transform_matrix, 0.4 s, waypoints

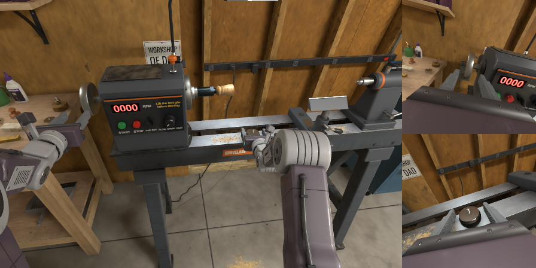R 698 -321 25, 93 -17 -32, -17 -98 0, 78. L 609 304 226, 98 0 -17, 0 -100 0, 56. Camera 27 -11 612, 76 -10 -65, -13 -99 0
right matrix: 0.312 -0.175 0.934 0.698 -0.055 -0.985 -0.166 -0.321 0.949 0.000 -0.316 0.025; gripper: 0.078
left matrix: 0.174 -0.002 0.985 0.609 -0.002 -1.000 -0.002 0.304 0.985 -0.001 -0.174 0.226; gripper: 0.056

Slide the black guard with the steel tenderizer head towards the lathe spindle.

right matrix: 0.311 -0.175 0.934 0.698 -0.054 -0.985 -0.166 -0.321 0.949 0.001 -0.316 0.025; gripper: 0.038
left matrix: 0.174 -0.002 0.985 0.608 -0.001 -1.000 -0.002 0.304 0.985 -0.001 -0.174 0.227
